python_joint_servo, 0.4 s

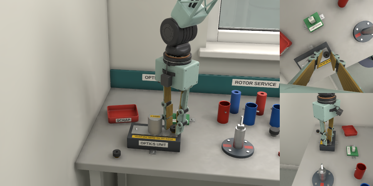R joints 45 47 99 0 34 -99, 601 -566 81, 0 0 -100, -81 59 0, 36. Torso joints 164. Base. Camera 572 499 745, 12 -88 -46, -99 -14 0
arm.servo_j([0.781, 0.817, 1.733, 0.001, 0.591, -1.721])
arm.gripper.move(0.036)
torso.move(0.164)
base.move(0.000, 0.000, 0.000)

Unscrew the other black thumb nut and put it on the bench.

arm.servo_j([0.782, 0.816, 1.735, 0.002, 0.587, -1.058])
arm.gripper.move(0.033)
